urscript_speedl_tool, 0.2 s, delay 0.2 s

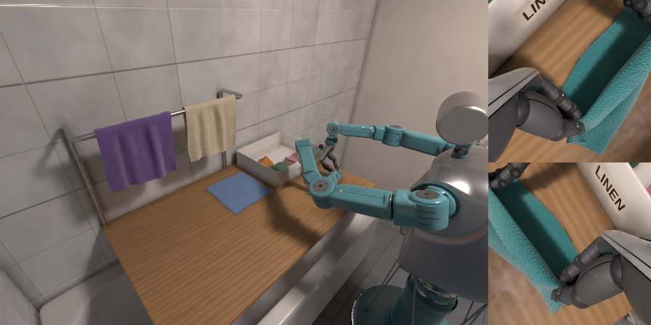R 469 707 1093, 50 74 -45, -73 64 25, 6, tips 16 30 126, 21 49 125, 4 52 125. L 348 707 955, 56 67 -49, 34 -72 -60, 0, tips 15 -36 126, 22 -52 126, 4 -51 125. Base. Camera 762, -1 51 86, 100 1 0

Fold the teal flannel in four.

speedl(in_tool([0.006, -0.011, 0.018, 0.19, 0.06, 0.00]), a=5) # right
rq_move(255) # right
set_thumb([0.000, 0.000, 0.000]) # right
set_index([0.000, 0.000, 0.000]) # right
set_middle([0.000, 0.000, 0.000]) # right
speedl(in_tool([-0.002, -0.008, -0.002, -0.10, 0.02, 0.00]), a=5) # left
rq_move(255) # left
set_thumb([0.000, 0.000, 0.000]) # left
set_index([0.000, 0.000, 0.000]) # left
set_middle([0.000, 0.000, 0.000]) # left
set_base([0.000, 0.000, 0.00])
